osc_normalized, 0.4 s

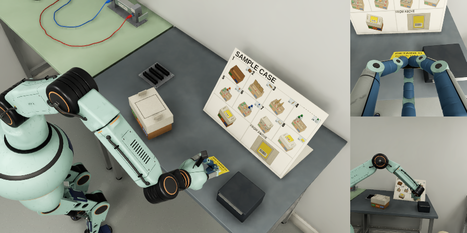R 386 -526 167, 83 9 -55, -21 -86 -47, 2, tips 0 -9 145, 7 3 145, -8 5 146. Base. Camera -41 -926 1217, 35 48 -80, 80 -60 -1

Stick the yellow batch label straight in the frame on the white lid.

[0.034, 0.596, 0.065, 0.017, 0.232, -0.081, 1.00, 0.000, 0.000, 0.000, 0.000, 0.000, 0.000, 0.000, 0.000, 0.000, 0.000, 0.000, 0.000]
